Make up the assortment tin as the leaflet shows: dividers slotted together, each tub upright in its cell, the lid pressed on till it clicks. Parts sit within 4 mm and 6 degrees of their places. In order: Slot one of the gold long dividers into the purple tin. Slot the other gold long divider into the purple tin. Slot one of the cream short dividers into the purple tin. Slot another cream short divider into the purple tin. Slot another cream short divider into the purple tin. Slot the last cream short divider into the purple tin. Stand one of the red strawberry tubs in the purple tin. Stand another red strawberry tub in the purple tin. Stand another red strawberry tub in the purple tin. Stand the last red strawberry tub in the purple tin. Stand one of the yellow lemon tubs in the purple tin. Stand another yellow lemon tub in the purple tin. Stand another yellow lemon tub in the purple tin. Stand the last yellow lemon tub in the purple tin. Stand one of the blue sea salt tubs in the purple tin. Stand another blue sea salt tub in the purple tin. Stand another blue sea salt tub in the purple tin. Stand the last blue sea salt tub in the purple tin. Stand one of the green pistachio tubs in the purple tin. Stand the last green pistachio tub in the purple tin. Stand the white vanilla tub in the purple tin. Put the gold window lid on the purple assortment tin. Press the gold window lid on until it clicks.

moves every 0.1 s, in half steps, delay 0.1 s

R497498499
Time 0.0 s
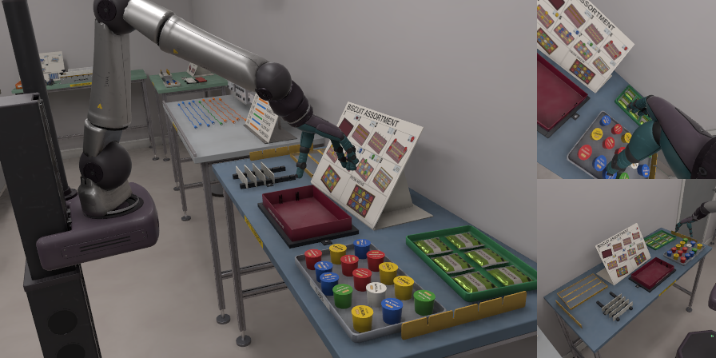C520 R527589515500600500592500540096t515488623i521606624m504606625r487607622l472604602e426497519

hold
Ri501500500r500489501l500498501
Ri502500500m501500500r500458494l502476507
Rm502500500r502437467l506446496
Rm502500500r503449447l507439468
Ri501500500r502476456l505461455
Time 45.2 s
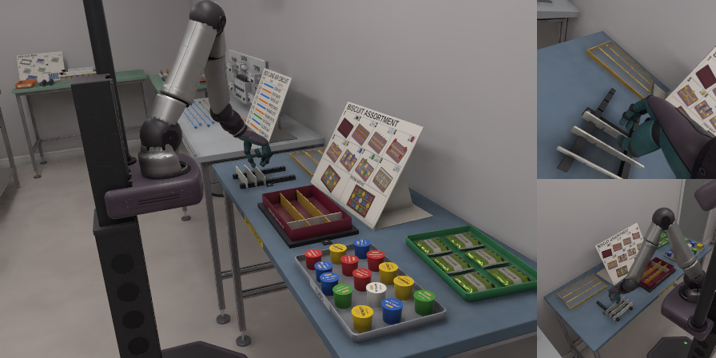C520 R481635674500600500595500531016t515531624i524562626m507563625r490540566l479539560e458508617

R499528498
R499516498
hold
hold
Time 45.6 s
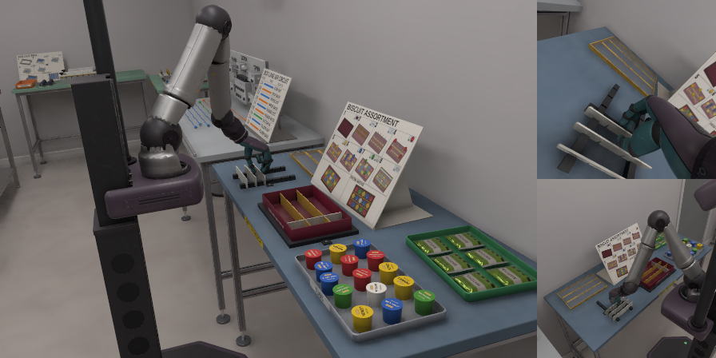C520 R481641674500600499595500531016t515531624i524562626m507563625r490540566l479539560e461512621

hold
hold
Rt500504500i500494500m500496500
hold
Rt500504500i500494499m500496500
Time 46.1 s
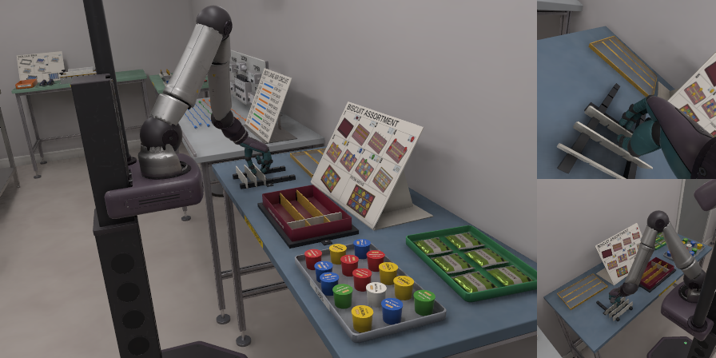C520 R481641674500600499595500531010t515534624i524558626m507560625r490540566l479539560e461512621

Rt500504500i500494499m500495500
Rt500504500i500495500
Rt500504500i500496500m500495500
Rt500504500i500497500m500495500
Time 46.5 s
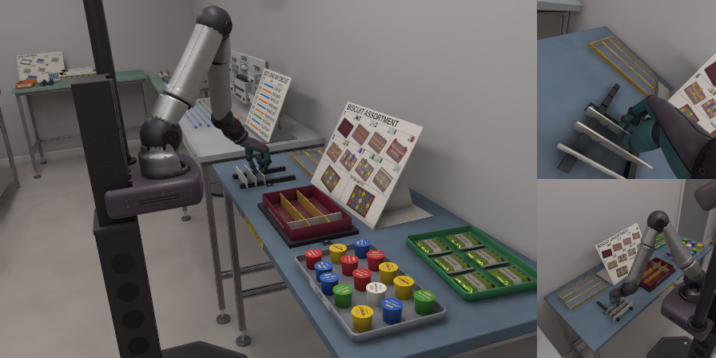C520 R481641674500600499595500531002t515537624i524553626m507556625r490540566l479539560e461512621

Rt500501500i500499500m499500500
Rt501507498i499496499m499499499r500500499l500500499
Rt502513495i498493497m499496497r500500497l500500497
Rt502517493i497491496m500493496l501500497
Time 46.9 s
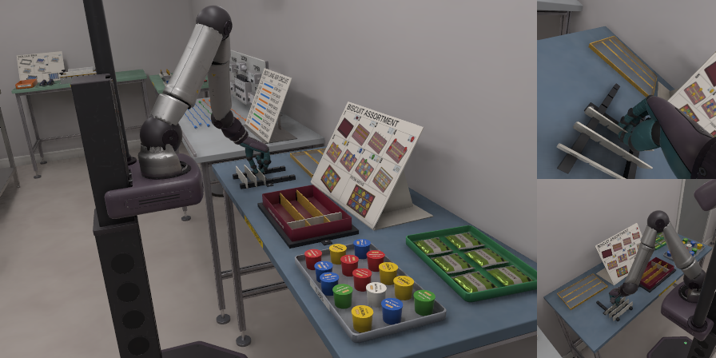C520 R481641674500600499595500531000t515539624i524552626m506553625r490540565l478539559e461512621

Rt502515494i497491496r500500497
R497492499t502515494i497489496m500493497r500500497l501501498
R497476497l501500498
R499448496r500500497l500500498
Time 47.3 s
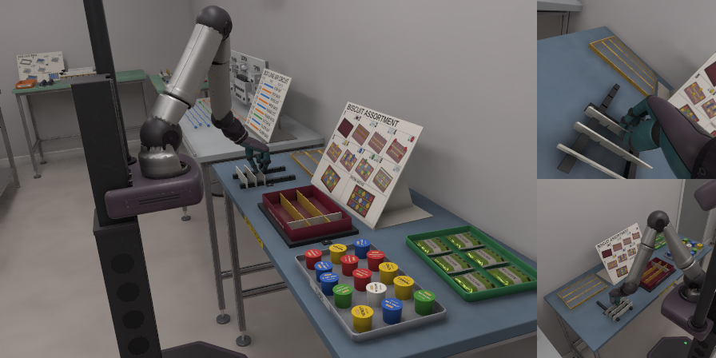C520 R481640674500600499595500531000t515540624i524552626m507552624r490540561l479540555e461511620

R501418491501502502500r500500497l500500498
R511408469501514502500
R525420430500532500500i497491496r500501497l500501498
R540446392500548500500
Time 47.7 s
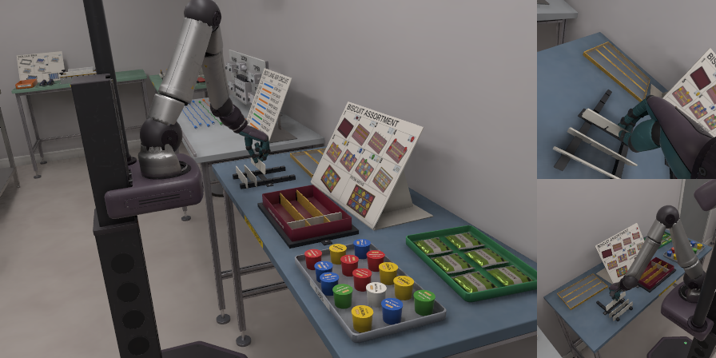C520 R482629672500600500596500528000t515539624i524551626m507552625r490540559l479540553e455505613

R550472365500560500500
R554486353500566500500t502516494r499501499l500501499
R555496349500570500500
R557498348500570500500
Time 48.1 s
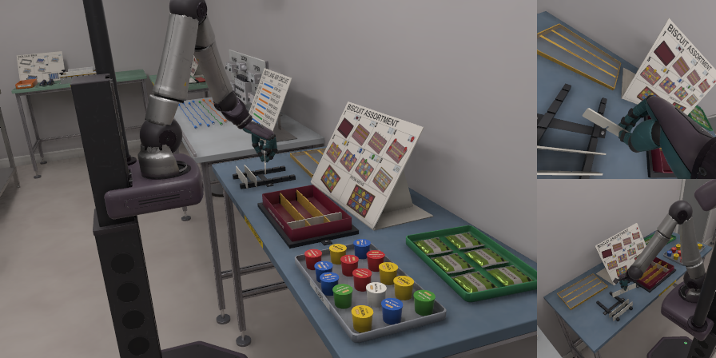C520 R491624649500600500600500492000t515539624i523551625m507552625r490541557l478541552e447499601

R557498348498570501500r500502499l500500499
R558498346498570501500
R558498346498570501500
R556500346500570500500
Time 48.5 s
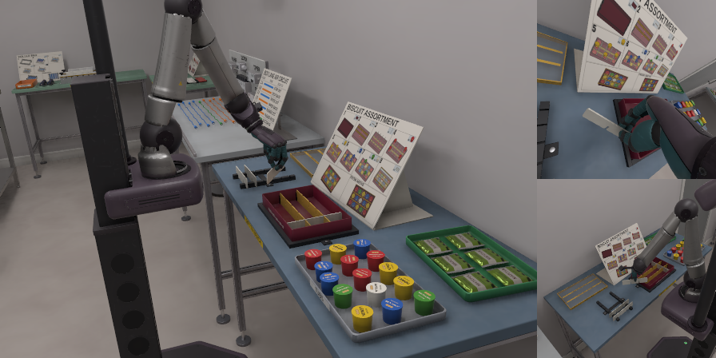C520 R500624625499600500589501455000t515539624i523551625m507552625r490543556l478541551e445498596

R556500346500570500500
R556500346498570501500
R557498348497570499500
R555500349497568499500
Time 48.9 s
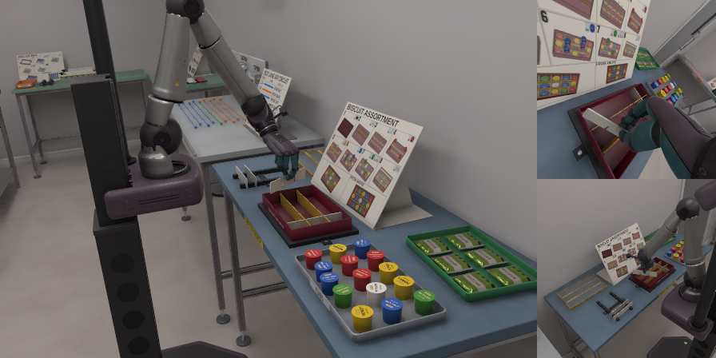C520 R509624601499600501566501424000t515539624i523551625m507552625r490543556l478541551e449499592

R554504353497568499500
R548510372498558501500
R535516402500544500500
R521518438500528500500
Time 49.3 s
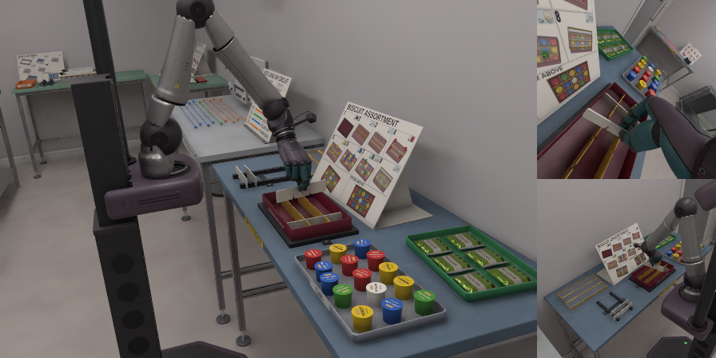C520 R518625581499600500537501407000t515539624i523551625m507552625r490543556l478541551e456502589

R508516468
R502512487
hold
hold
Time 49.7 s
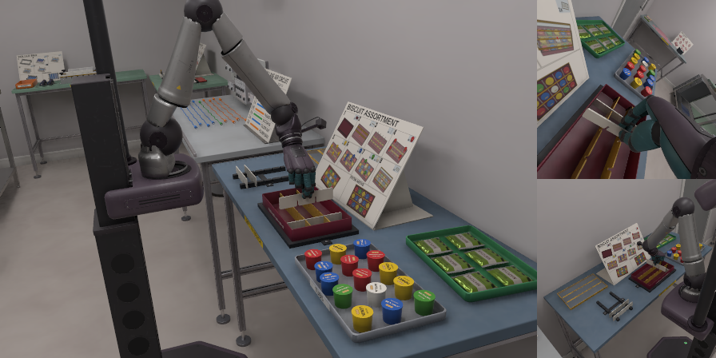C520 R519628577499600500531501405000t515539624i523551625m507552625r490543556l478541551e460503589

hold
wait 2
Ri499492497m498493496
R498500501
hold
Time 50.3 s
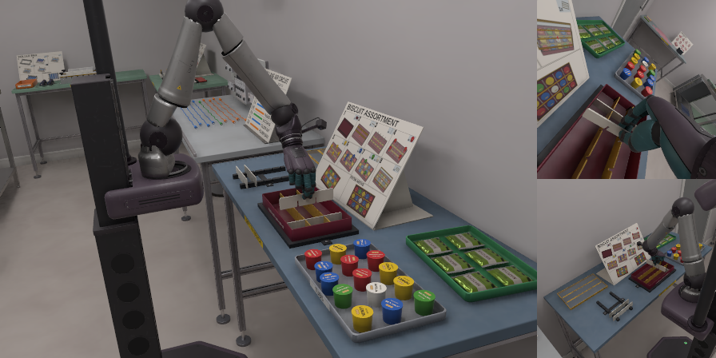C520 R519628577499600500531501405000t515540624i524552626m506552624r490543556l478541551e460503589

hold
Rm500494497
hold
hold
R497504499494504496500
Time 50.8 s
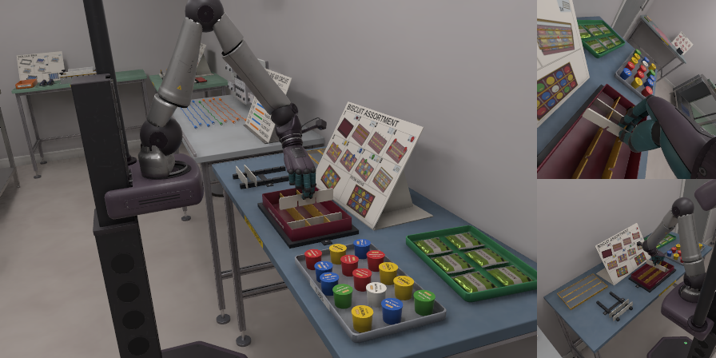C520 R519628577499600500531501405000t515540624i524552626m506553625r490543556l478541551e460503589

R495512497489506491500
R495522497489506491500
R495528497492504494500
R497534497
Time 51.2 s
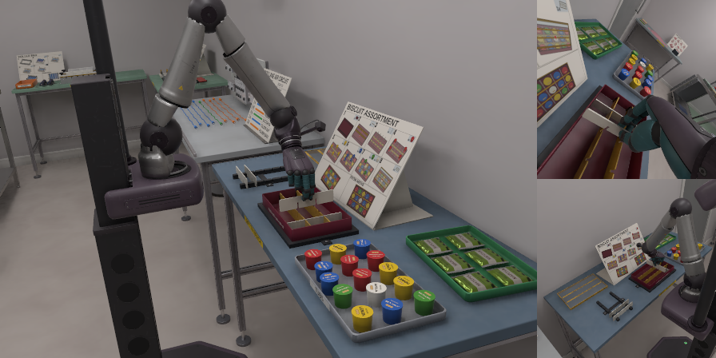C520 R519629577502600496529496404000t515540624i524551626m506553625r490543556l478541551e462504591

R497536499
R497538499
R497538499
R499534498
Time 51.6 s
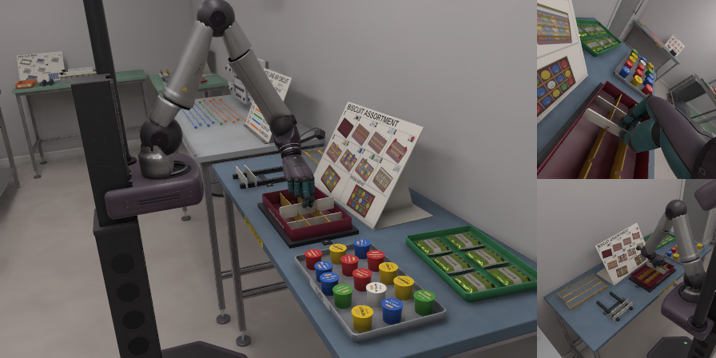C520 R519636577503600494528494404000t515540624i524551626m506553625r490543556l478541551e468508593

R499530498
R499520498
R499514498
hold
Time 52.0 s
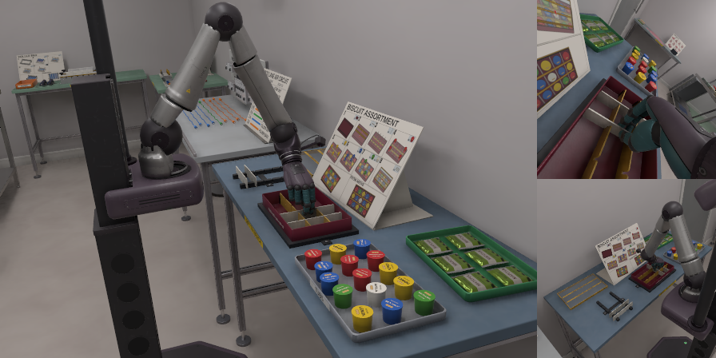C520 R519640577503600494528494404000t515540624i524552626m506553624r490543556l478541551e471510594

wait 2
Rt502512496i498493497m500496498
Rt501504499i499498499m500498499
Rt500499500i500501500m500501500
Rt500497500i500503500m500503500
Rt500495500i500505500m500505500
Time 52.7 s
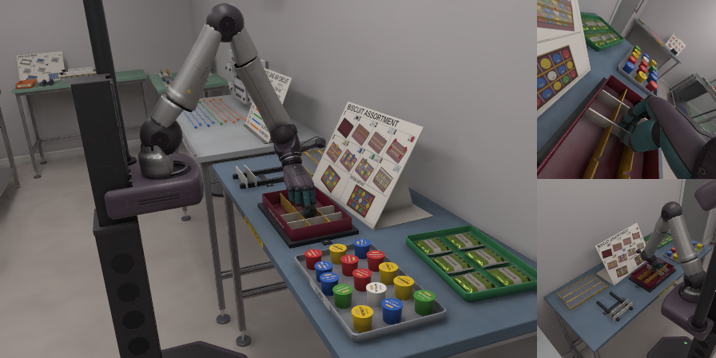C520 R519641577503600494528494404001t514537624i524553626m506554624r490543556l478541551e472511594

Rt500492500i501513500m500509500r500498504l501499504
Rt500494500i500509500m500507501r500499503l500499503
Rt500497500i499505500r500498507l501498506
R497496499i499500500r500499504l500499503
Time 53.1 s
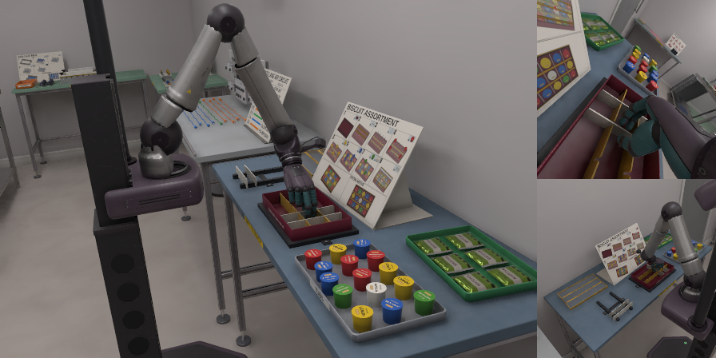C520 R519641576503600494528494404017t514531624i524563626m506562625r490542560l478540554e472511594

R497486499r500500504l500500503
R496470501r500500502l500500502
R489448516500492500500r500500502
R479434539500482500500r500500502
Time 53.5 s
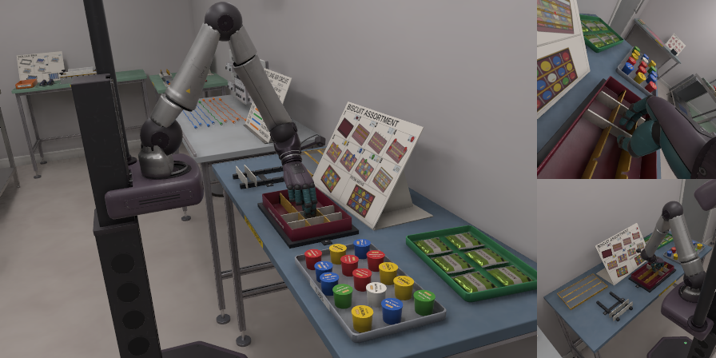C520 R518638577503600494529494404017t515531624i524563626m506562625r490541564l478539558e469509593

R465442571501464502500r500500502l501500501
R449460601501450502500r500499501l501500501
R440480623501440504500r500499501
R434490636501434504500
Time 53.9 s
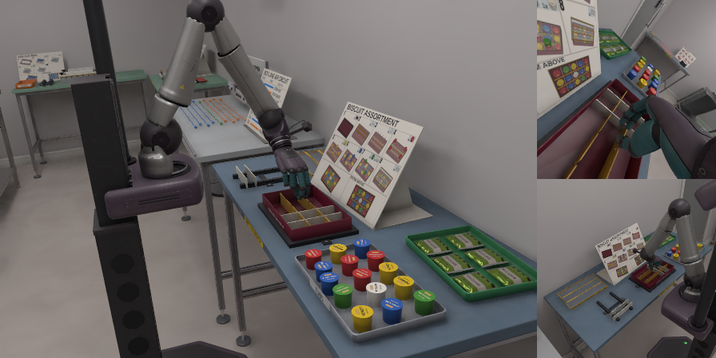C520 R512630591503600495550494414016t515531624i524563626m506562625r490540566l479539559e458503595

R430496639501432504500
R429498640501432502500
R429500640503432501500
R429500642503432503500
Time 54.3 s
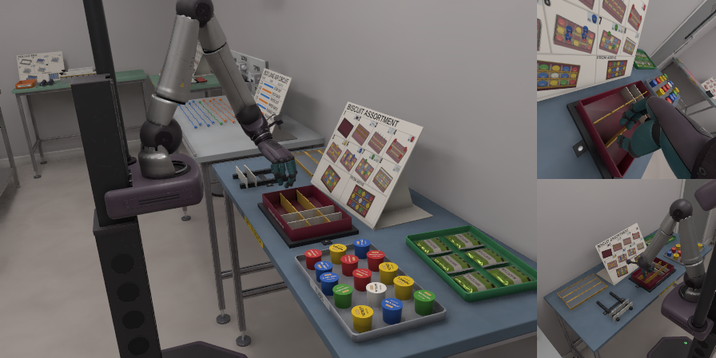C520 R501629613503600496578495438016t515531624i524563626m506562625r490540566l479539559e452501599

R431500641501430504500
R431498641501430504500
R431498641501430504500
R430500639503432503500
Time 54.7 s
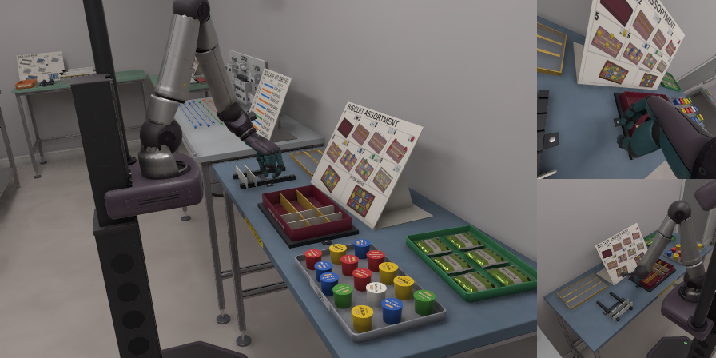C520 R490630636503600498596497472016t515531624i524563626m506562625r490540566l479539559e449501603

R430500639503432503500
R432500637503434503500m501500500
R434502632501436504500
R439506621501440504500
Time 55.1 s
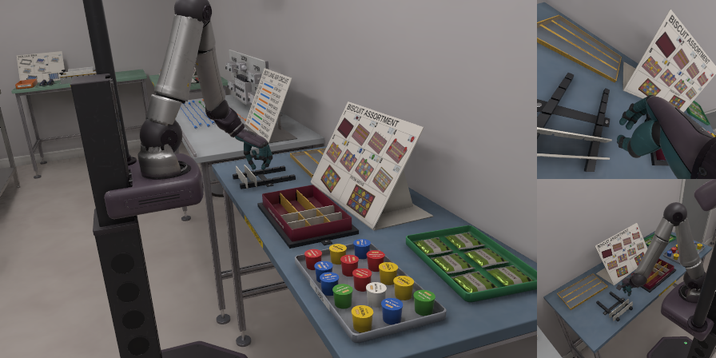C520 R481630656502600499600498503016t515531624i524563626m506562625r490540566l479539559e450502608

R452512596501452504500
R465514566503466501500
R480514536
R490510514
